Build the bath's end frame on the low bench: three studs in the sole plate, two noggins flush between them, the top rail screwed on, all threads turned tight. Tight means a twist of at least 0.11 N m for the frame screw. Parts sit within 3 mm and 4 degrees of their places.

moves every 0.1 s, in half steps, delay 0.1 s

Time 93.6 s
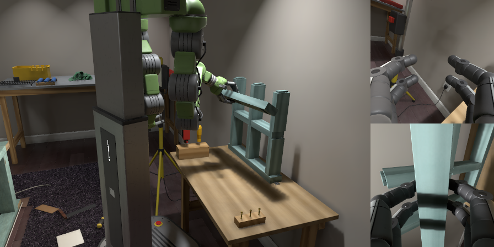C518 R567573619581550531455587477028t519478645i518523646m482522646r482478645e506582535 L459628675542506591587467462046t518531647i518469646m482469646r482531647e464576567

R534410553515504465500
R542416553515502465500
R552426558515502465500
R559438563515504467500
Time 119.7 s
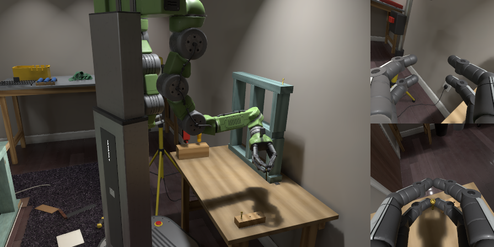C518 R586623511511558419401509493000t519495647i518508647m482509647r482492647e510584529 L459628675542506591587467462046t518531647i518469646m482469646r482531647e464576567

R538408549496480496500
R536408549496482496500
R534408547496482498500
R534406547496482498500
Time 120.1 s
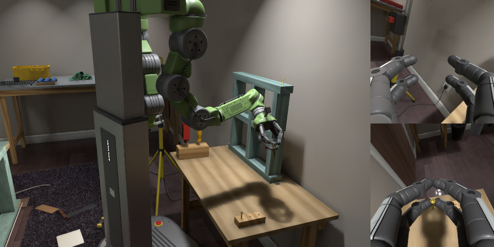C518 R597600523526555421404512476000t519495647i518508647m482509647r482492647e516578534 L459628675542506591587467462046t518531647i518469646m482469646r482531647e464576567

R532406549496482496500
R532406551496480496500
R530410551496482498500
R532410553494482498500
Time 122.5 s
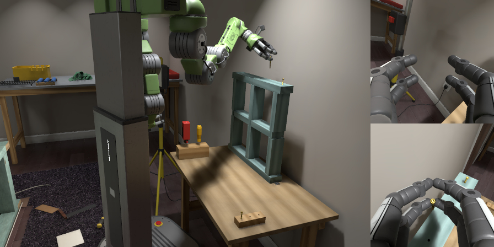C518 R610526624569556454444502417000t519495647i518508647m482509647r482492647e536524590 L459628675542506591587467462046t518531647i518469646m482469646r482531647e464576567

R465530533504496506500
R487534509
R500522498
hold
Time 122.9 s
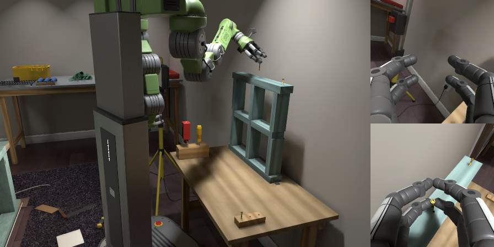C518 R602531633568560458447500415000t519495647i518508647m482509647r482492647e532524594 L459628675542506591587467462046t518531647i518469646m482469646r482531647e464576568

R500498496
hold
hold
hold
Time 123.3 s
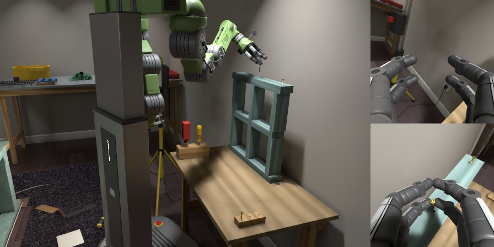C518 R602532633568560458447500415000t519495647i518508647m482509647r482492647e532524593 L459628675542506591587467462046t518531647i518469646m482469646r482531647e464576568

hold
R500500496
hold
R498498496
hold
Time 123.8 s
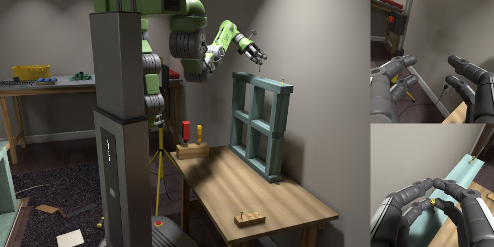C518 R603532633568560458447501415000t519495647i518508647m482509647r482492647e532525593 L459628675542506591587467462046t518531647i518469646m482469646r482531647e464576568

hold
R498516496
R496532496
R498530496
R498520498
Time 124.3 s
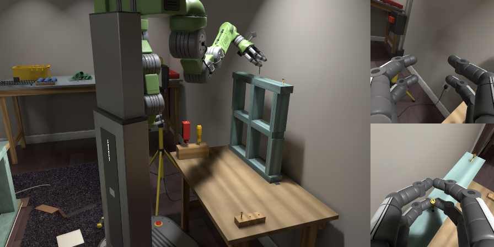C518 R602537632568560458447500415000t519495647i518508647m482509647r482492647e532528593 L459628675542506591587467462046t518531647i518469646m482469646r482531647e464576568

R498514498
R498512498
R498508496
R498506496
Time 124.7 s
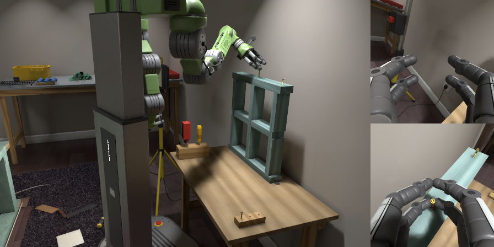C518 R602540632568560458447500415000t519495647i518508647m482509647r482492647e532530592 L459628675542506591587467462046t518531647i518469646m482469646r482531647e464576568

R500504498
hold
R498498498
hold
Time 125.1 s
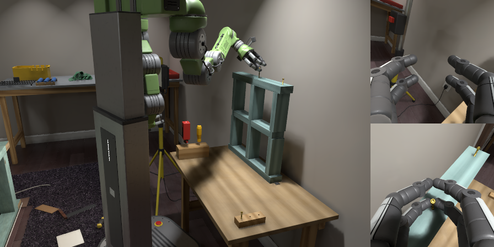C518 R602541632568560458447501415000t519495647i518508647m482509647r482492647e532531592 L459628675542506591587467462046t518531647i518469646m482469646r482531647e464576568

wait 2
R498508498
R500516498
R500518498
R500516498
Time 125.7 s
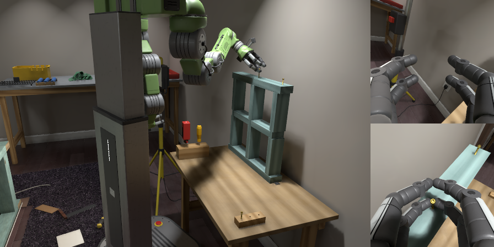C518 R602543632568560458447500415000t519495647i518508647m482509647r482492647e532533592 L459628675542506591587467462046t518531647i518469646m482469646r482531647e464576568

R498512498
R498508496t500501499
Rt500498500i500501500m500500499r500500499
Rt500492500i500506500m500505499r500494499
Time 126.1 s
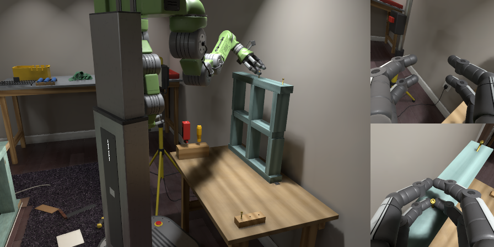C518 R602546632568560458447500415000t519495646i518508646m482509647r482492647e532534592 L459628675542506591587467462046t518531647i518469646m482469646r482531647e464576568

Rt500489500i500509500m500508500r500491500
Rt500490500i500508500m500508500r500491500
hold
hold
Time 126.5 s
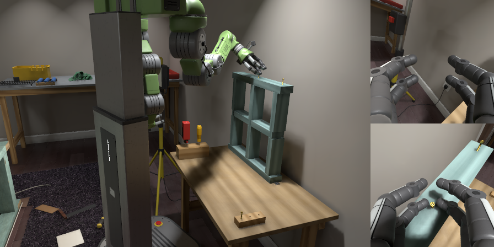C518 R602546632568560458447501415017t519483646i518516646m482516647r482484647e532534592 L459628675542506591587467462046t518531647i518469646m482469646r482531647e464576568

hold
Ri500501500
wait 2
R492478501t500502499i500497499m500498499r500502499
R486458501500500498500
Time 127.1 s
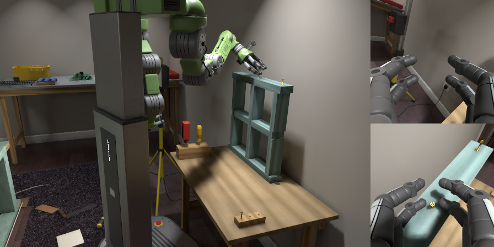C518 R602546632568560458447500415020t519482646i518518646m482518646r482482646e532534592 L459628675542506591587467462046t518531647i518469646m482469646r482531647e464576568

R484454473503500490500t500501500i500498500
R485468439505502484500i500499500m500499500r500501500
R485490411506506480500
R486512397504508480500t500501500m500499500r500501500e477582432 Le498498500
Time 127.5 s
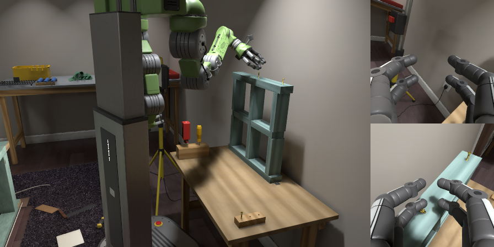C518 R599537625572556459447507416016t519483646i518516646m482516646r482484646e529535588 L459628675542506591587467462046t518531647i518469646m482469646r482531647e464576568

R482530394503510484500t500500501i500501501m500501501r500499501
R478538398503512486500
R478546402503514490500
R477554406503514492500
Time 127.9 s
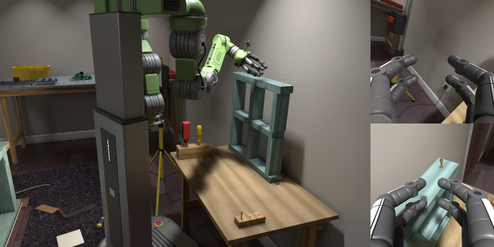C518 R595544603576548456443516419017t519483647i518516647m482517647r482483647e523552572 L459628675542506591587467462046t518531647i518469646m482469646r482531647e464576568

R481560410502516496500
R485566411502518498500
R489570415502520498500
R493574417502520498500
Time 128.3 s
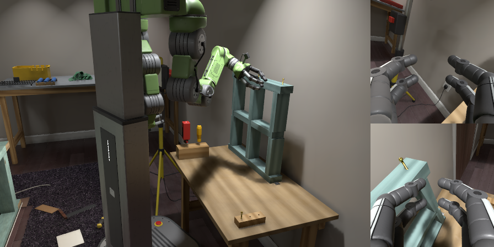C518 R591559582571547448434521428017t519483647i518517647m482517647r482483647e517565553 L459628675542506591587467462046t518531647i518469646m482469646r482531647e464576568

R496576419502522500500
R498576422502522502500
R498578426504522502500
R496578425504522504500
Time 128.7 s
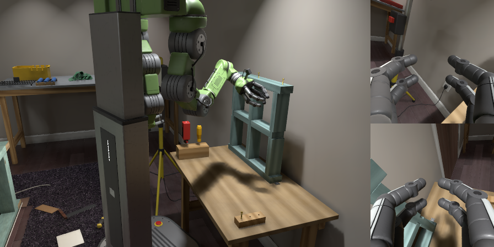C518 R591576565562549439424522439017t519483647i518517647m482517647r482483647e514572542 L459628675542506591587467462046t518531647i518469646m482469646r482531647e464576568

R494578427502524504500
R490576427502524504500
R486576429504526504500
R482576428504526506500
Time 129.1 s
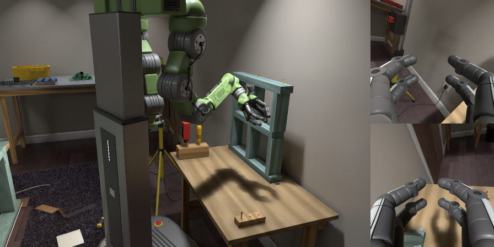C518 R589591551551552431415520452017t519483647i518517647m482517647r482483647e511576536 L459628675542506591587467462046t518531647i518469646m482469646r482531647e464576568

R478574428504528506500
R476574428504528506500
R474574428504528506500
R471574430502528506500
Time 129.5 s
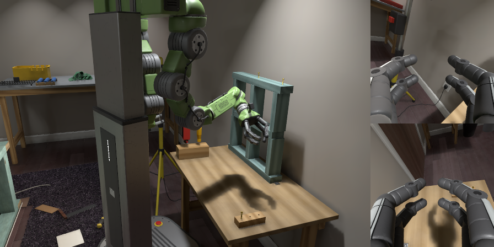C518 R584607535533556424406517471017t519483647i518517647m482517647r482483647e508580530 L459628675542506591587467462046t518531647i518469646m482469646r482531647e464576568

R469572431502528506500
R467572431504528506500
R465572429504530506500
R465570429504530506500
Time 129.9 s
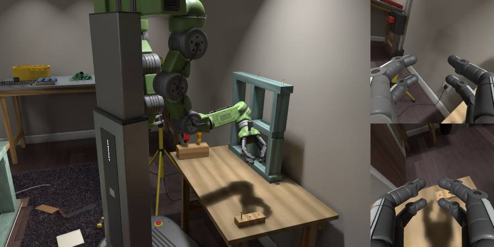C518 R575626517511558419401512496017t519483647i518517647m482517647r482483647e504584526 L459628675542506591587467462046t518531647i518469646m482469646r482531647e464576568

R463568429503530508500
R461568429503532508500
R459564429503534508500
R457564432503534508500
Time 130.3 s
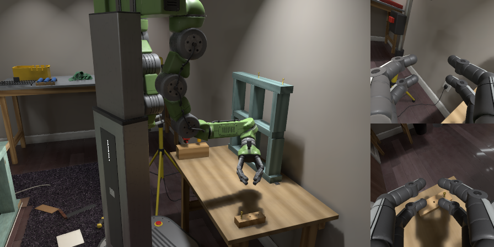C518 R568639503490560421402507517017t519483647i518517647m482517647r482483647e503586526 L459628675542506591587467462046t518531647i518469646m482469646r482531647e464576568

R461566441503528508500
R469566455501522508500
R482554476500512504500
R494538494500504500500
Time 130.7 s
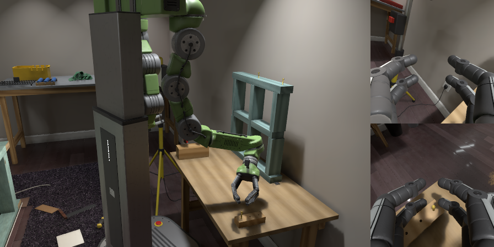C518 R559654492470560426407500537017t519483647i518517647m482517647r482483647e507589527 L459628675542506591587467462046t518531647i518469646m482469646r482531647e464576568

R500520500
hold
hold
hold
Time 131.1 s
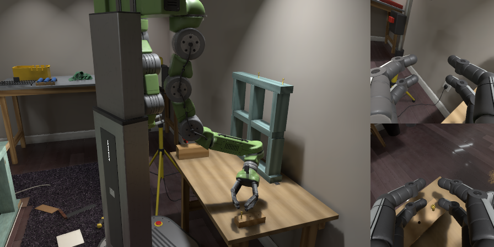C518 R559657492470560426407500537017t519483647i518517647m482517647r482483647e508589528 L459628675542506591587467462046t518531647i518469646m482469646r482531647e464576568

hold
hold
R500500502
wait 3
R498516502
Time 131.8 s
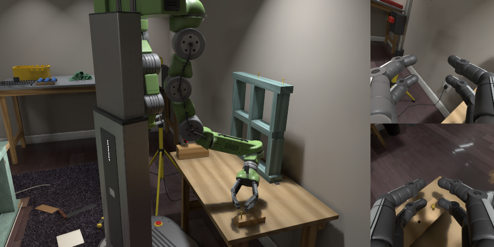C518 R559657492470560426407500537017t519483647i518517647m482517647r482483647e508589528 L459628675542506591587467462046t518531647i518469646m482469646r482531647e464576568

R498532502
R498536502
R498530500
R498518500
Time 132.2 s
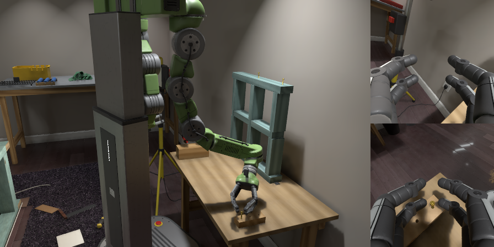C518 R559664492470560426407500537017t519483647i518517647m482517647r482483647e511590528 L459628675542506591587467462046t518531647i518469646m482469646r482531647e464576568

hold
hold
Rt500504500i500496500m500497500r500503500
Rt500507500i500494500m500495500r500505500
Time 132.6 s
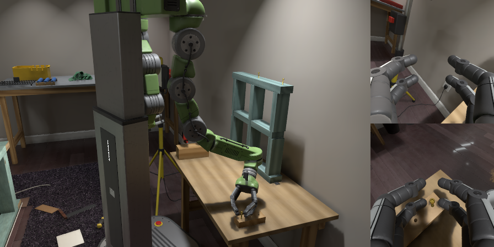C518 R559665492470560426407500537017t519483647i518517647m482517647r482483647e511590528 L459628675542506591587467462046t518531647i518469646m482469646r482531647e464576568

Ri500494500m500495500r500505500
Rt500507500i500494500m500495500r500505500
Rt500506500i500494500m500495500r500505500
Rt500505500i500494500m500495500r500505500
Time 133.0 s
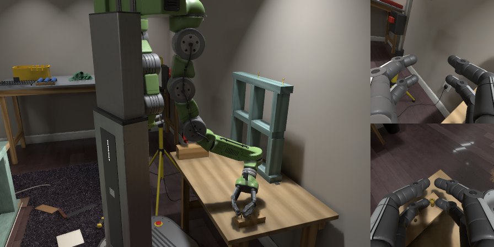C518 R559665492470560426407500537002t519492647i518510647m482511647r482488647e511590528 L459628675542506591587467462046t518531647i518469646m482469646r482531647e464576568

Rt500503499m500495500r500505500
Ri500497499
Rt500504498i500495497m500497498r500503498
Ri500496498
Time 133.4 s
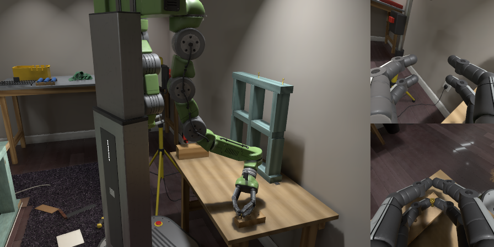C518 R559665492470560426407500537000t519494647i518507648m482509648r482491648e511590528 L459628675542506591587467462046t518531647i518469646m482469646r482531647e464576568

Ri500496498
hold
hold
R498476500
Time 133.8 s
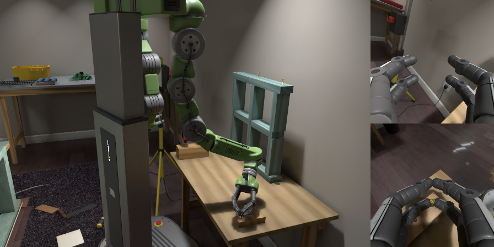C518 R559665492470560426407500537000t519494647i518507647m482509646r482491646e511590528 L459628675542506591587467462046t518531647i518469646m482469646r482531647e464576568

R500452502500498500500
R505436514500492500500
R510428531500486500500
R514432551500476500500
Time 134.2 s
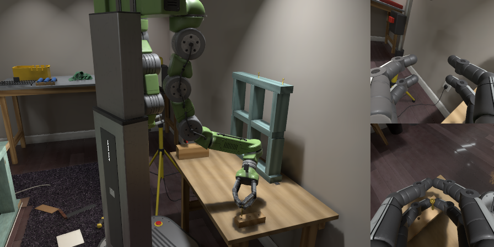C518 R561653495475561425405500532000t519495647i518507647m482509646r482491646e505589527 L459628675542506591587467462046t518531647i518469646m482469646r482531647e464576568

R519442568500466500500
R520450578500462500500i500496498
R520454580502462500500t500503498
R518454580502464498500
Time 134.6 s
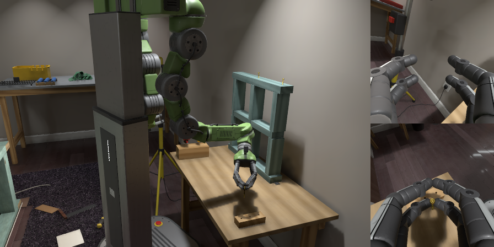C518 R565641511496561421400501505000t519495647i518507647m482509646r482491646e501586525 L459628675542506591587467462046t518531647i518469646m482469646r482531647e464576568

R518454580502464498500t500502499
R518452582502462500500
R517448584504462500500
R517446588504462500500i500497499
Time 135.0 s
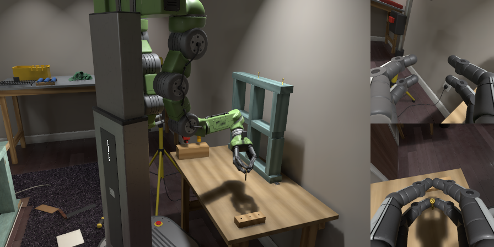C518 R569633526516563424402502481000t519494647i518507647m482509646r482491646e502585524 L459628675542506591587467462046t518531647i518469646m482469646r482531647e464576568

R517446588502462500500
R517442590502462500500
R515440589502462500500
R513440589502462498500
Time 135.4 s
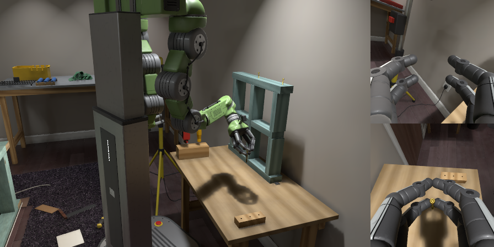C518 R574620546537564432411502454000t519494647i518507647m482509646r482491646e504582526 L459628675542506591587467462046t518531647i518469646m482469646r482531647e464576568

R511440587502464498500
R509438587502464500500
R507438587502464500500
R505438587500464500500
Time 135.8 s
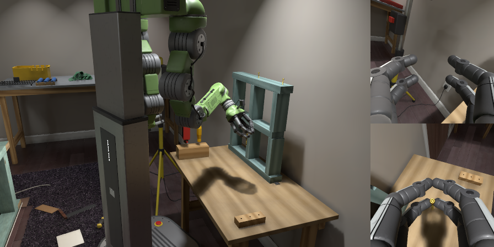C518 R577607566554564446427503431000t519494647i518507647m482509646r482491646e507579531 L459628675542506591587467462046t518531647i518469646m482469646r482531647e464576568

R503436587500464500500
R501436586502464498500
R501436586502464498500
R501436584500464500500
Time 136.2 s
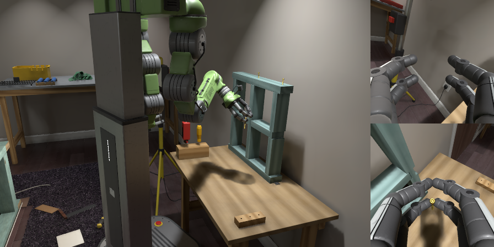C518 R578594585567564462448504415000t519494647i518507647m482509646r482491646e510576539 L459628675542506591587467462046t518531647i518469646m482469646r482531647e464576568

R499434584500464500500
R499434584500464500500
R499432584500464500500
R498432582500464500500
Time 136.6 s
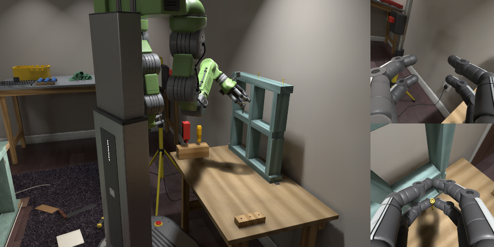C518 R579580604574564481473503404000t519494647i518507647m482509646r482491646e512572548 L459628675542506591587467462046t518531647i518469646m482469646r482531647e464576568

R496432582502464500500
R496432582502464500500
R496430580502464498500
R496430580502466498500
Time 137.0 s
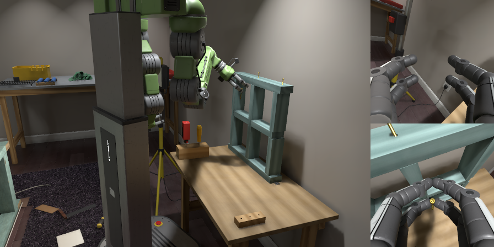C518 R578565623576564501499503400000t519494647i518507647m482509646r482491646e513567559 L459628675542506591587467462046t518531647i518469646m482469646r482531647e464576568

R496430580502466498500
R498430582500464498500
R500432582500462498500
R502436582500462498500
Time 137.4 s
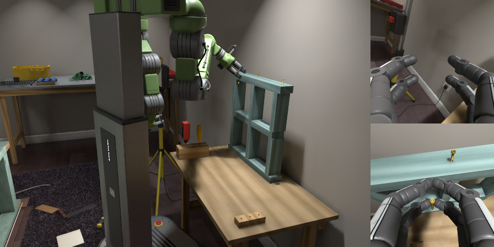C518 R578548644574563523527502404000t519494647i518507647m482509646r482491646e517557572 L459628675542506591587467462046t518531647i518469646m482469646r482531647e464576568

R505438585500462498500
R511440585500462498500
R515444585500462498500t500503499
R521446586500460496500
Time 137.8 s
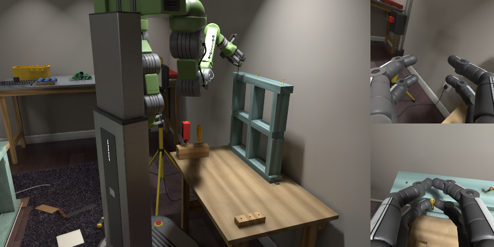C518 R580535664566563541553500415000t519494647i518507647m482509646r482491646e522546583 L459628675542506591587467462046t518531647i518469646m482469646r482531647e464576568

R523452584502462496500
R526470578504464496500i500496498
R525490566504470496500
R517512537504482498500
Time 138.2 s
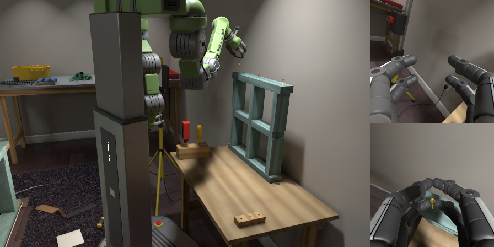C518 R584529680556561556571499429000t519495647i518507647m482509646r482491646e527539588 L459628675542506591587467462046t518531647i518469646m482469646r482531647e464576568

R507528509i500496499
R500524496502498500500
hold
R500500498
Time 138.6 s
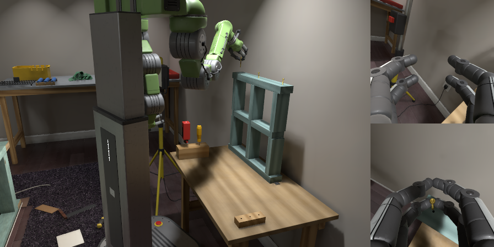C518 R586532683553560559575500433000t519495647i518507647m482509646r482491646e529540589 L459628675542506591587467462046t518531647i518469646m482469646r482531647e464576568

hold
R500500498
R498504496
R500520496
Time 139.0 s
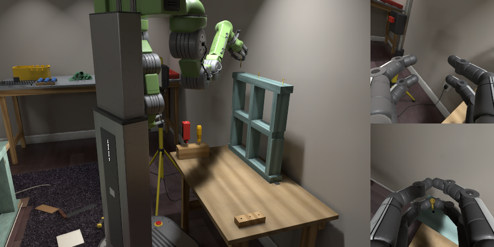C518 R586533684553560559575500433000t519494647i518507647m482509646r482491646e529540589 L459628675542506591587467462046t518531647i518469646m482469646r482531647e464576568

R500532496
R500530496
R500520498
R500512498
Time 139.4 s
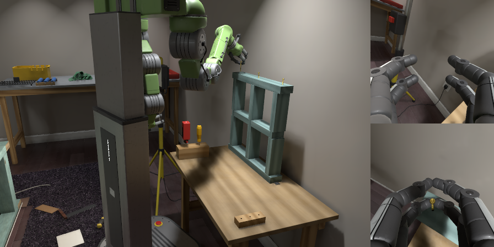C518 R586539683553560559575500433000t519494647i518507647m482509646r482491646e529544587 L459628675542506591587467462046t518531647i518469646m482469646r482531647e464576568

R498510498
R498508498
R498506498
hold
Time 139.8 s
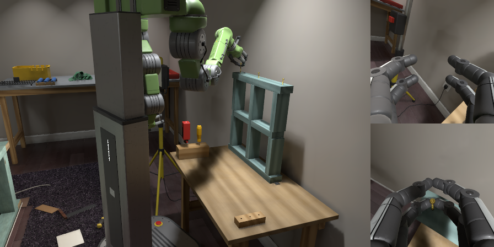C518 R586541683553560559575500433000t519494647i518507647m482509646r482491646e529546586 L459628675542506591587467462046t518531647i518469646m482469646r482531647e464576568

Ri500497498
hold
hold
Rt500502499
hold
R498498496
hold
R498498496i500496499
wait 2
R498508498
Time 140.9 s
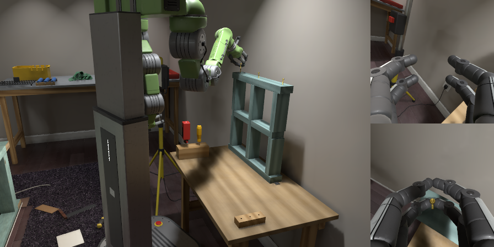C518 R586541683553560559575500433000t519495647i518508647m482509646r482491646e529546586 L459628675542506591587467462046t518531647i518469646m482469646r482531647e464576568

R498516498
R498518498
R500516498
R500512498
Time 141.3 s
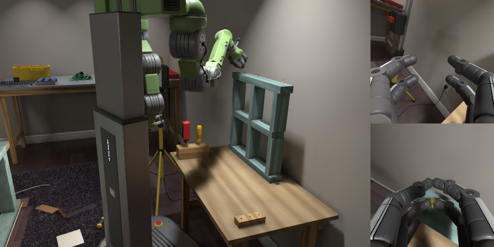C518 R586545683553560559575500433000t519494647i518507647m482509646r482491646e528548585 L459628675542506591587467462046t518531647i518469646m482469646r482531647e464576568

R498506498
R498502498t500499499i500500499m500501500r500499500
Rt500492500i500507500m500506500r500494500
Rt500488500i500511500m500509500r500491500
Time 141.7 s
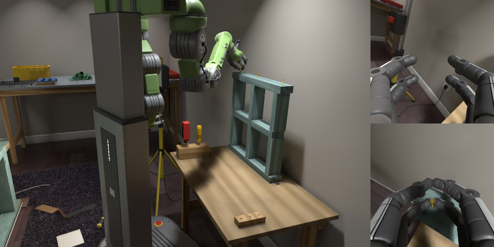C518 R586546683553560559575500433000t519493647i518508647m482509646r482491646e528549585 L459628675542506591587467462046t518531647i518469646m482469646r482531647e464576568

Rt500489500
hold
Rt500498500i500502500
hold
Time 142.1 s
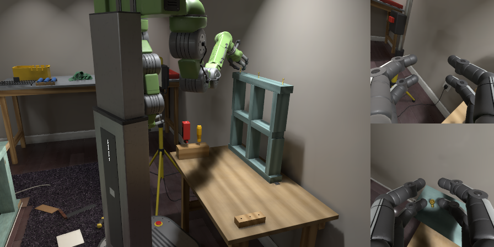C518 R586546683553560559575500433020t519481647i518518647m482518646r482482646e528549585 L459628675542506591587467462046t518531647i518469646m482469646r482531647e464576568

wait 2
R495476492 L502520506508500499500t500505500i500494501m500494501r500505500
R487456481 L507542517518498497500t500506500r500506500
R477460458502502506500 L514558527524494496500i500495500m500495500
R471476436503502514500 L522566532528490496500
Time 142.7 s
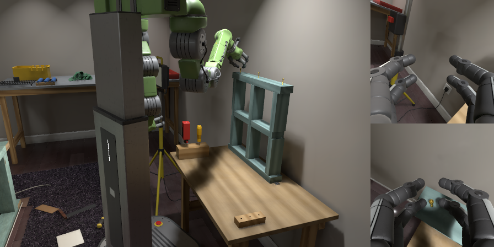C518 R585542681553560560575500433020t519481647i518518647m482518646r482482646e528547585 L460632677542500591586469460054t518535647i518465647m482465647r482534647e458580570

R475494430503504516500 L526546528522484500500
R481512436501504514500 L529512518512480501500
R485522441501504514500 L533496511506480502500
R485524439501504516500 L534488507504480504500
